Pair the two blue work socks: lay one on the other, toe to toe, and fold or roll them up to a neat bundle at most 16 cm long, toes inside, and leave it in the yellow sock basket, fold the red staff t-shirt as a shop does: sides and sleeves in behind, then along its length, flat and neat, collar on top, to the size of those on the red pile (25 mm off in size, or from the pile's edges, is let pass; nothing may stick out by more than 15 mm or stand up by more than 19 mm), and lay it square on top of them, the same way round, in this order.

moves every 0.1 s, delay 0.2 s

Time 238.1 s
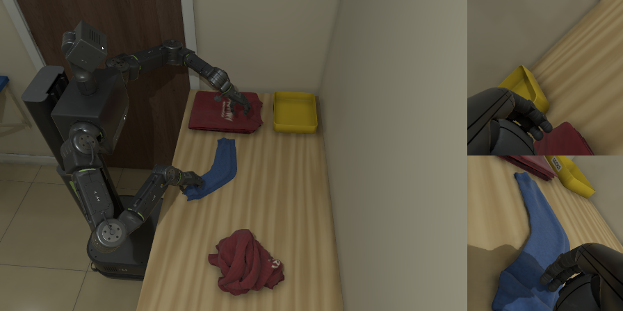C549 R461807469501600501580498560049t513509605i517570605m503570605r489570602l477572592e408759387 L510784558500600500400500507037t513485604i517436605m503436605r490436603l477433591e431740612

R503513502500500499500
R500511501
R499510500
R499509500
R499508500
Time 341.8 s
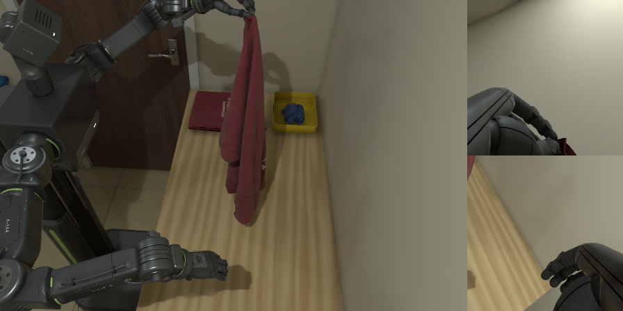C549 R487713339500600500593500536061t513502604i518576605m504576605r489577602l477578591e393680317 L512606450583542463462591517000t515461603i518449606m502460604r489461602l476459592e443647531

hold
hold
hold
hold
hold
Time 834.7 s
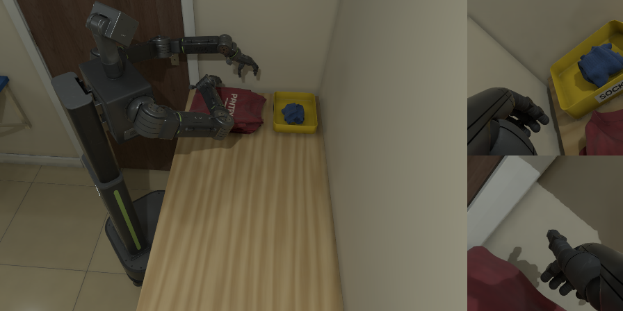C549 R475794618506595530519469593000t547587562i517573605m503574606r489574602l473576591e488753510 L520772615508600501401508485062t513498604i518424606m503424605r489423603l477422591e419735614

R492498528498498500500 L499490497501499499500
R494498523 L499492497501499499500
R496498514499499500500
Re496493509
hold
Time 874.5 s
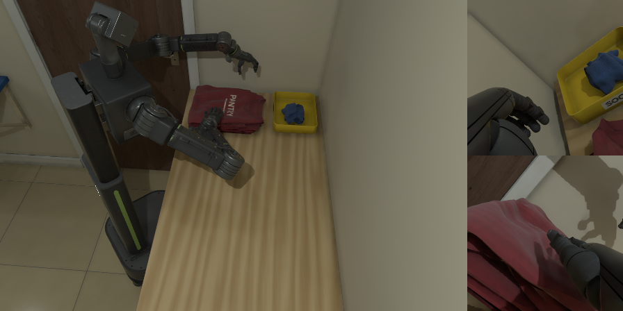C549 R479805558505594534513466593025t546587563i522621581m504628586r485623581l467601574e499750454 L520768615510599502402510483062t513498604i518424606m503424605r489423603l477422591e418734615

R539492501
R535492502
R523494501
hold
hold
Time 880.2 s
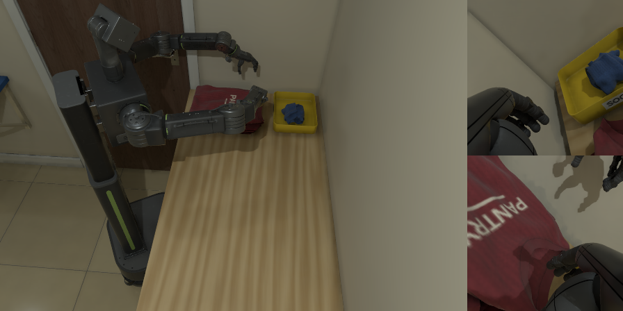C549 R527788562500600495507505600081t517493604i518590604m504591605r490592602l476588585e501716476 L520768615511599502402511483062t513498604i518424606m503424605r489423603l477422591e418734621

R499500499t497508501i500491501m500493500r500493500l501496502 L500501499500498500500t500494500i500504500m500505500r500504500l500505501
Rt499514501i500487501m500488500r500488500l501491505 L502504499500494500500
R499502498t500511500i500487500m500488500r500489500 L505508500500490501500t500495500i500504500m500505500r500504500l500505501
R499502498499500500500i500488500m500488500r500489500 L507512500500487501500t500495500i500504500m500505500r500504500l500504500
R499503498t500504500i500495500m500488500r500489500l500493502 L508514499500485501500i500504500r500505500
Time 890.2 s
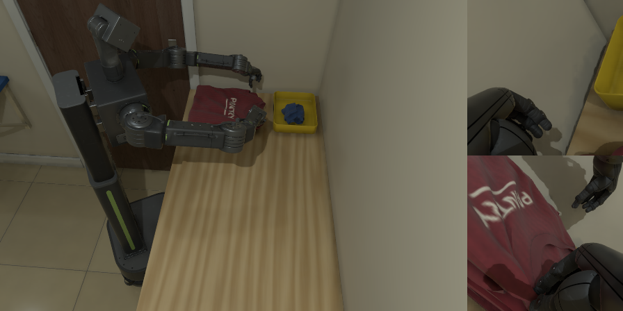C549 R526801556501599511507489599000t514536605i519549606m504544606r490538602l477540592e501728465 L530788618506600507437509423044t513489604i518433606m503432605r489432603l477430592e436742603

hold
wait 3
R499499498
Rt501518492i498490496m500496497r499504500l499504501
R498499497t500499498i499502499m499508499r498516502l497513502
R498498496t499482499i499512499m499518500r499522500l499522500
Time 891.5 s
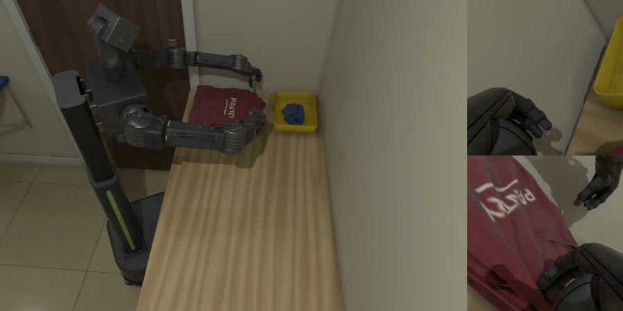C549 R526801554501599511507489599034t513516604i518563605m503562605r490560602l476562593e501728463 L530788618506600507437509423044t513489604i518433606m503432605r489432603l477430592e436742603

R495478496499501500500t500501500
R494476494498502500500
R493475492498502500500
R493476492498502500500
R494479493498502500500
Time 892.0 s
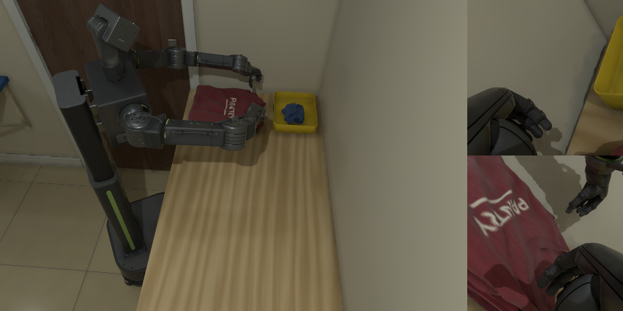C549 R525793552501600510509490599036t513515604i518563605m503564605r490564602l477565592e502718461 L530788618506600507437509423044t513489604i518433606m503432605r489432603l477430592e436742603

R495486495
hold
hold
hold
L502504498499499501500
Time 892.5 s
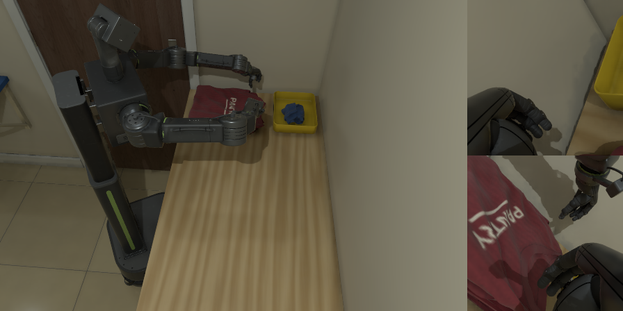C549 R524786550501600508511492599036t513515604i518563605m503564605r490564602l477565592e502713459 L530788618506600507437509423044t513489604i518433606m503432605r489432603l477430592e436742603

L504510496498498502500
L506516493496496503500
L507519492496496503500
L506520493496496503500
L505519494496496502500
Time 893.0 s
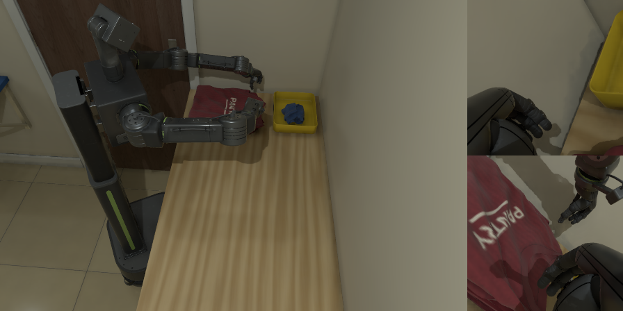C549 R524786550501600507511493599036t513515604i518563605m503564605r490564602l477565592e502713459 L532792616503600504439505421044t513489604i518433606m503432605r489432603l477430592e440742598

L502517496497497502500
L500514497498498502500
L499513498498499501500
L498511499499499501500
L498510499499499501500
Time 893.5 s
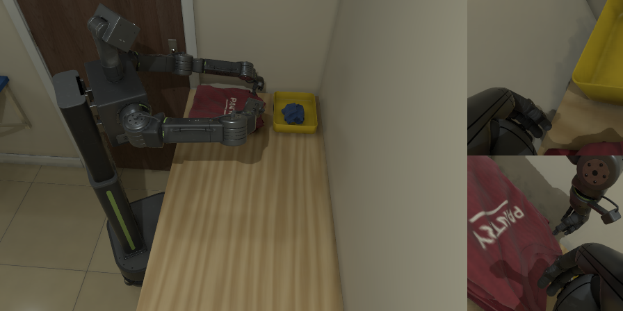C549 R524786550501600507511492599036t513515604i518563605m503564605r490564602l477565592e502713459 L534800614499600499443498418044t513489604i518433606m503432605r489432603l477430592e446742589

L497508499499499501500
L498505499
hold
hold
hold
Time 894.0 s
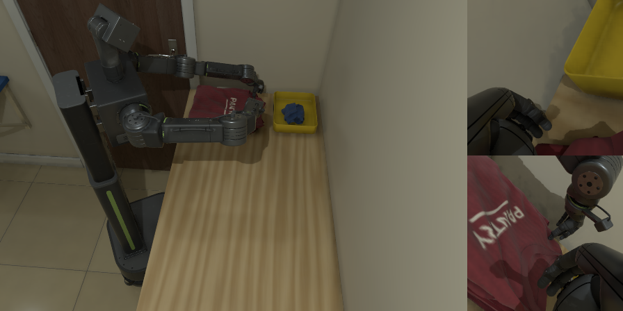C549 R524786550501600507511492599036t513515604i518563605m503564605r490564602l477565592e502713459 L534804614498600497444496417044t513489604i518433606m503432605r489432603l477430592e448741584

hold
Lt500499500
hold
L496499498t500494500i500505500m500505500r500505500l500505500
L495499497
L494499496i500505500m500505500r500505500l500505500
L494499496t501495500i500506500m500505500r500506499l500505500
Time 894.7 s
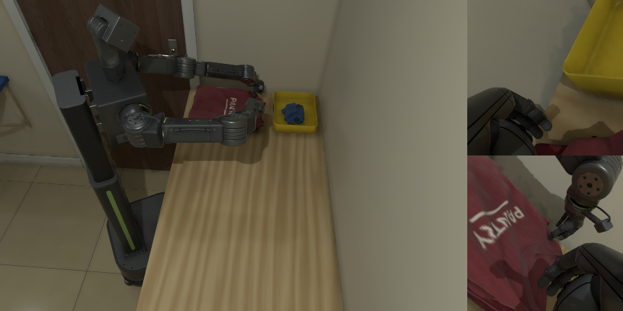C549 R524786550501600508511492599036t513515604i518563605m503564605r490564602l477565592e502713459 L534804614498600497444496417038t512487604i518436606m503436605r489436603l477434592e448742585

L495499496m500505500l500505500
Lt500496500
Lt500499500i500502500m500501500r500503500l500504500
L497499499t500491498i500506498m500502499r500507500l500507500
Lt500499500i500502500m500501500r500501500l500501500
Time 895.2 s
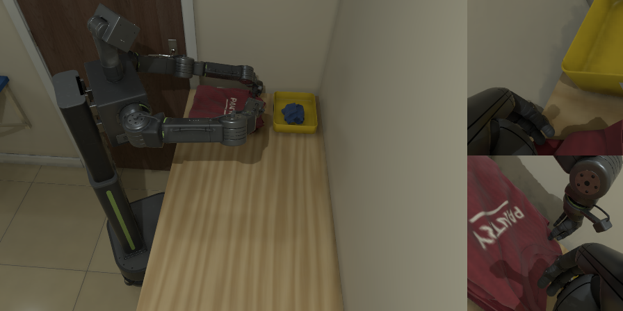C549 R524786550501600507511492599036t513515604i518563605m503564605r490564602l477565592e502713459 L533804613498600497444496417027t513482604i518442606m503442605r489442602l477441592e446743588

Lt500498500i500498500m501500500r500498500l500497500
Lt500501501m500499500
hold
hold
hold
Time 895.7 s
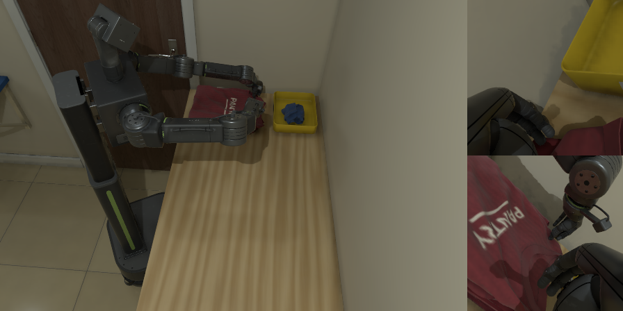C549 R524786550501600507511492599036t513515604i518563605m503564605r490564602l477565592e502713459 L533804613498600497444496417024t513478605i518442605m503442605r489442602l477440592e446743588

L497499500t500501500
hold
hold
Lt499502500
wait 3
L496499496t500496500i500505500m500504500r500505500l500505500
L494499494
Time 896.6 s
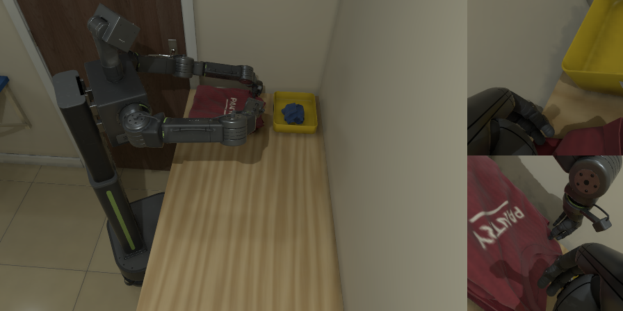C549 R524786550501600507511492599036t513515604i518563605m503564605r490564602l477565592e502713459 L533804613498600497444496417025t513480604i518442605m503442605r489442602l477440592e445744588

L494499494t500496500i500505500m500504500l500505500
Lt500497500i500505500m500505500r500505500l500505500
Lt500497500i500505500r500505500l500505500
Lt500497500i500505500m500505500r500505500l500505500
Lt500497500i500505500m500505500r500505500l500505500
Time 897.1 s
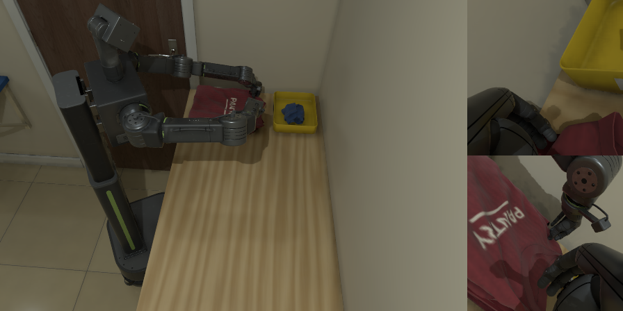C549 R524786550501600507511492599036t513515604i518563605m503564605r490564602l477565592e502713459 L532804611498600497444497417012t513473604i518450605m503448605r489449602l477448592e444745590

Lt500496500i500505500m500505500r500505500l500505500
Lt500496500i500506500m500505500r500505500l500506500
Lt500496500i500506499m500505500r500505500l500506500
Lt500495500i500507498m500505500r500505500l501506500
Lt500494500m500505500r500505500
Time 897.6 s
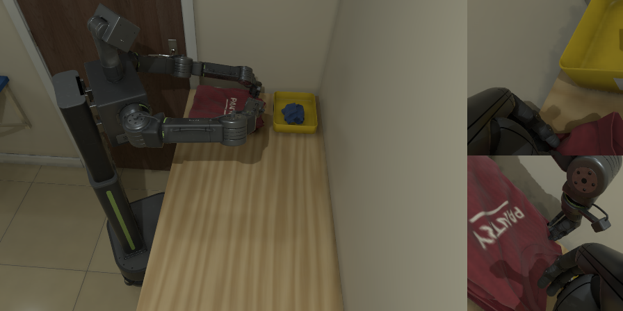C549 R524786550501600507511492599036t513515604i518563605m503564605r490564602l477565592e502713459 L532804611498600497444496417002t513470605i518456606m503455605r489457602l476456592e444745590

Lt500493500m500506500
Lt500492499
Lt500490499
Lt501487496i499502499m501504497
Lt502479492i499507497m501507496
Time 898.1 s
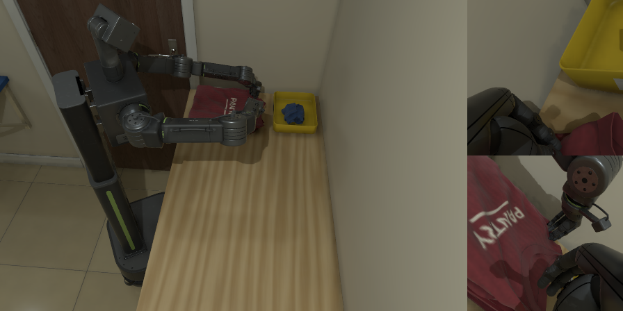C549 R524786550501600507511492599036t513515604i518563605m503564605r490564602l477565592e502713459 L532804611498600497444496417000t513467606i518460605m503460607r489461602l477460592e444745590

Lt503472488i498512495m501509495
Lm501507496
hold
Lt503479490
hold
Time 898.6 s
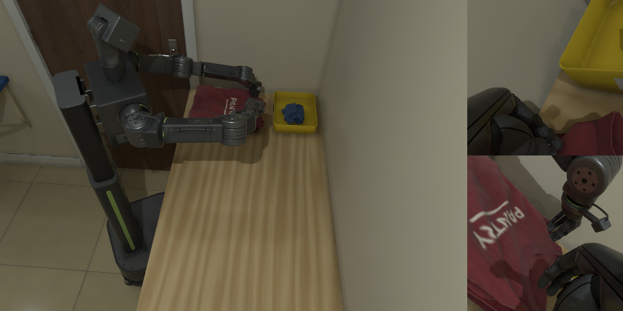C549 R524786550501600507511492599036t513515604i518563605m503564605r490564602l477565592e502713459 L532804611498600497444497417000t513460604i520459605m506462606r489462602l477460592e444745590

Lt502478490
Lt502480491i496512495m498506497r500499500l499499500
L499497501501500499500t501495497i498501499m498497499r499491502l498494501
L500494502t500518501i499485501m499481501r499478502l497478502
L501493503502500498500t500532501i499474501m500470501r500470501l500472500
L501493504503500498500t501531502i499475500m499474502r501480499
L501495503503500498500t500521499i498483499m500485499r502492498
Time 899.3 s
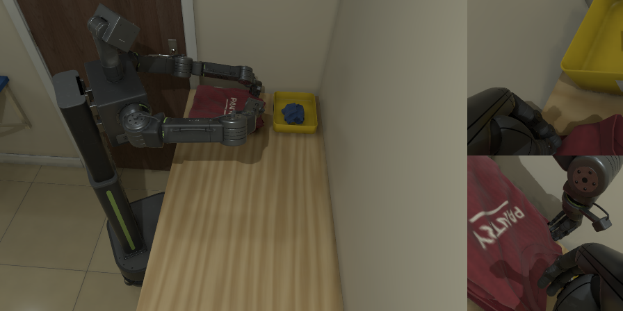C549 R524786550501600507511492599036t513515604i518563605m503564605r490564602l477565592e502713459 L532802612499600499444499417024t513478605i520442606m503441606r488437604l475437594e444745591

L501498503503500498500m500494499r501496498l501494499
L501500502502500498500
L501502502502500498500m500498500
L500504501
L498507500t500500501r500499500
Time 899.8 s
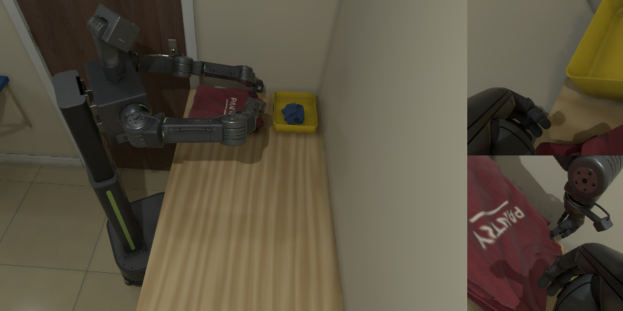C549 R524786550501600507511492599036t513515604i518563605m503564605r490564602l477565592e502713459 L534802613501600502444503417048t513491604i518431605m503431605r490430602l476428592e444744590

L498509499
L498508499
L497507500
hold
hold
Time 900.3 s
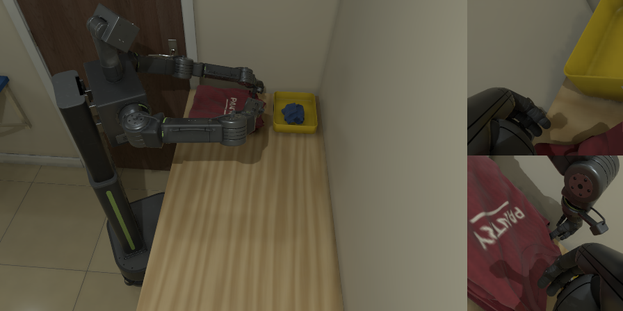C549 R523786550501600508511492599036t513515604i518563605m503564605r490564602l477565592e502713459 L534804613502600502444503417047t512490605i518431605m503430605r490430602l476428592e445745588

Lt501502500
L497507500t501497500i500503500m500504500r500503500l500503500
L497507499t501491500i500509500m500509500r500509500l500508500
L496507497t501497500i500502500m500501500r500506500l500506500
L495507497t502489499i500505499m500502499r500506500l500505500
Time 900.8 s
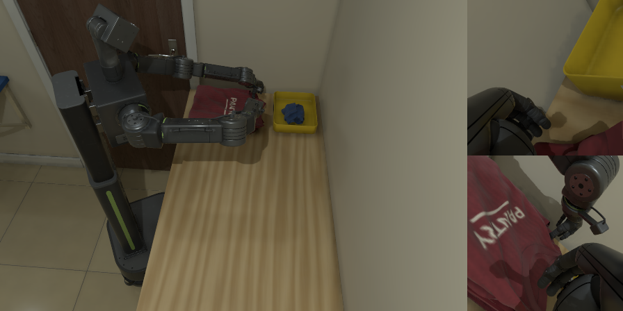C549 R523786550501600508511492599036t513515604i518563605m503564605r490564602l477565592e502713459 L534804613502600502444502417042t512489604i518434605m503434606r490433602l477432592e445745588

L495507498t501496500i500503500m500504500
L496506499t501497501i500504500m500505500r500504500l500504500
L497506500t501502501i500504501m500505500
Lt501495500i500502500m500501500r500504500l500505500
Lt502485498i500507499m500503499r500504500l501504500
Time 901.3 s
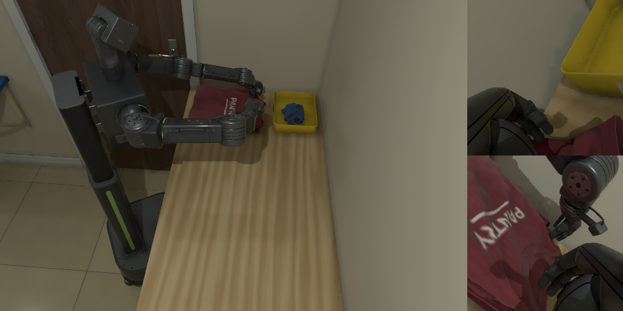C549 R523786550501600508511492599036t513515604i518563605m503564605r490564602l477565592e502713459 L533804612502600502444503417032t511484604i518440605m503439605r490440602l476438592e444746589

Lt501497501i500501500m500501500r500499500l501500500
Lt502494499i500504499m500502499r500504500l500504500
Lt502497500i500501500m500501500r500501500l500501500
L497507500t502490498i500504499m500502499r500505500l500504500e500500501
L495506497t501501501i500502501m500504501r500504500l500504500
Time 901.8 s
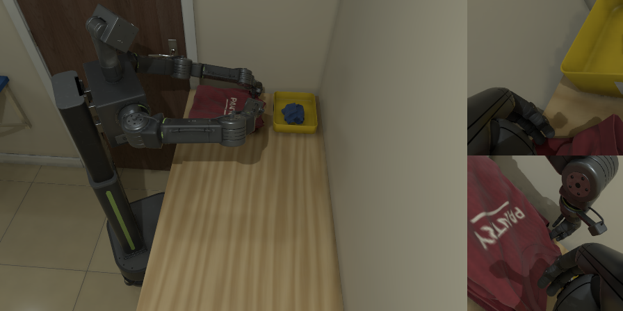C549 R523786550501600508511492599036t513515604i518563605m503564605r490564602l477565592e502713459 L533804611502600502444503417026t511482604i518445605m503442605r490444602l477443592e444746589

L494506496i500502501r500505500l500506500
Li500502501m500504501r500505500l500506500
Li500505500m500505500r500505500l500506500
Li500506500m500506500r500505500l500506500
Li500506500m500506500r500505500l500506500
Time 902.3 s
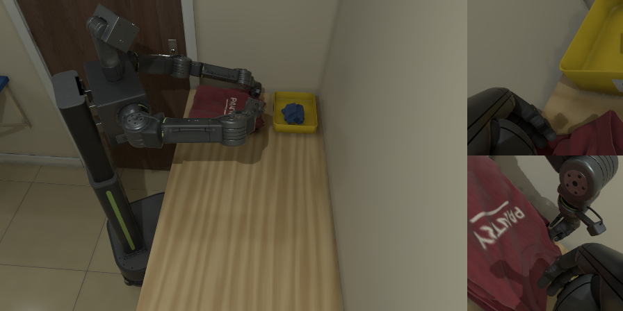C549 R523786550501600508511492599036t513515604i518563605m503564605r490564602l477565592e502713459 L532804610502600503444503417016t512477603i518450606m503448605r490452602l477451592e443746592

Li500506500m500505500r500505500l500506499
Li500506500m500506500r500505500l501506499
Li500506499m500506500r500505500
Li500506498m500506499r500505500
Li500505498m500506499
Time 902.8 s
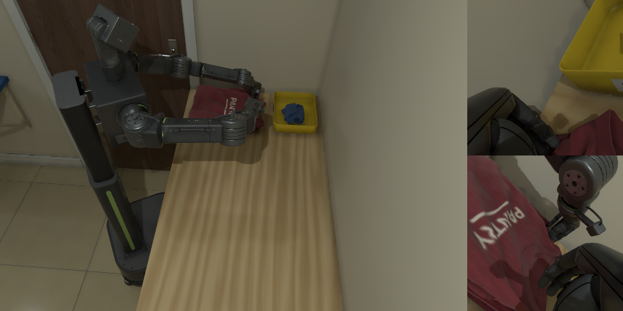C549 R523786550501600508511492599036t513515604i518563605m503564605r490564602l477565592e502713459 L532804610502600503444503417008t512477603i518457606m503456606r490458602l477459591e443746592

Lt501493500m500502499
Lt502485496i499507497m501503498
Lt503478493i498511495m501504497
Lt503479493
hold
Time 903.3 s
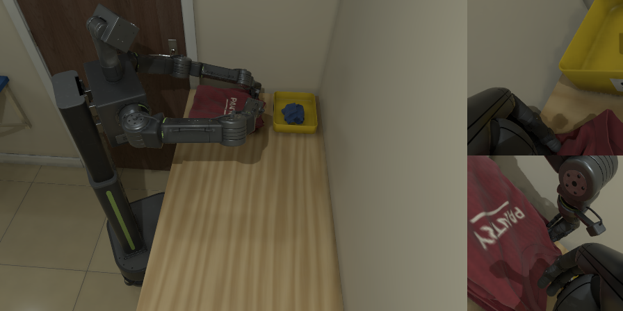C549 R523786550501600508511492599036t513515604i518563605m503564605r490564602l477565592e502713459 L532804610502600503444503417000t512470602i517464603m504462604r490462602l477460591e442746592

Lt502485495i498508496m500504499
Lt503485494m500504499
Lm500505498
Lt504486495i498510495
Lt504486494m500505498
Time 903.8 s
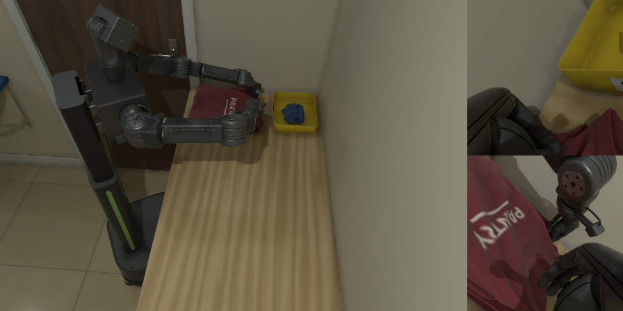C549 R523786550501600508511492599036t513515604i518563605m503564605r490564602l477565592e502713459 L532805610502600503444504417000t511465602i518463604m504463604r490462602l477460591e442746592

hold
L498501500
L498497500
L498493500
L498488500
L497486500
L497487499
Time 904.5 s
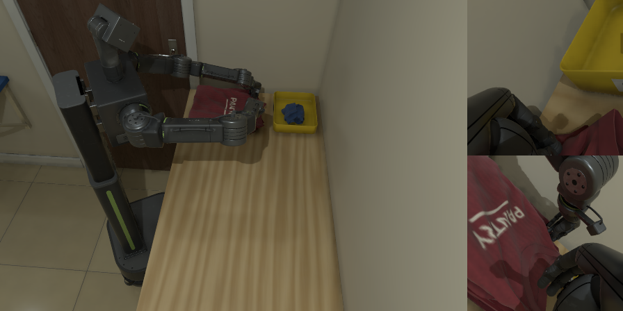C549 R524787550501600507511493599036t513515604i518563605m503564605r490564602l477565592e502713459 L532803610502600503444503417000t512465602i518463604m505463604r490462602l477460591e442746593

L498491499
hold
hold
Li498507497m499501498r500496500l500497500
Ll500496500
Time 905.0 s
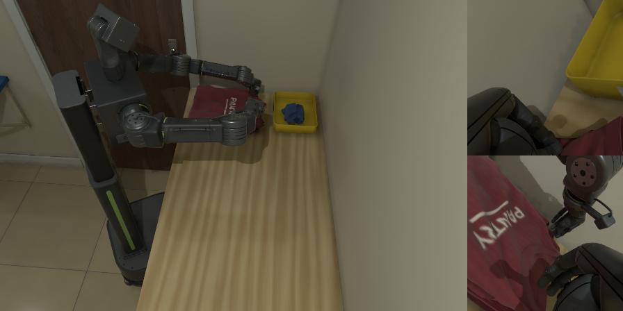C549 R524786550501600507511492599036t513515604i518563605m503564605r490564602l477565592e502713459 L532800610502600503444503417000t512465602i518463604m505463604r490462602l477460591e441745594

Lt503486494
L497494498i497506497
L496486495499500501500
L496483494i498507497
hold
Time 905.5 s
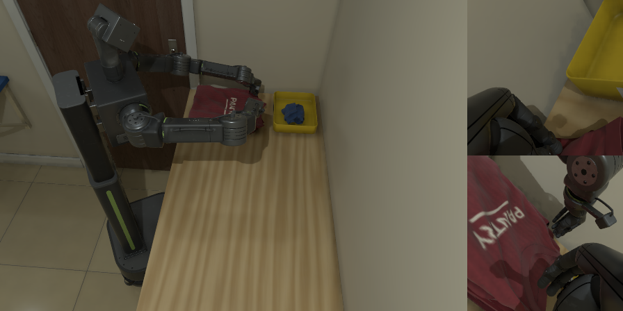C549 R524786550501600507511492599036t513515604i518563605m503564605r490564602l477565592e502713459 L531797609502600502444503417000t509463601i515463603m503460605r490458602l477456591e441744595

hold
hold
hold
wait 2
L497499497t505491497i501504498m500501499r500497500l499498501
L496499494t504506501i501491502m499488501r500491501l498488503
